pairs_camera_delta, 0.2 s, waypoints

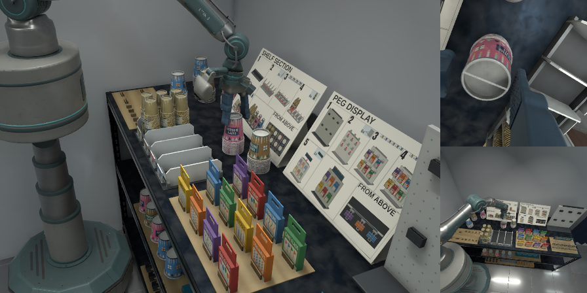R 22 -86 1376, -12 89 44, -78 19 -59, 70. Base. Camera 746, 2 -86 -51

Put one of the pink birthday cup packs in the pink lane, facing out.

position x=+1 y=+9 z=+7 rotation rx=+0.0 ry=+0.1 rz=-0.1
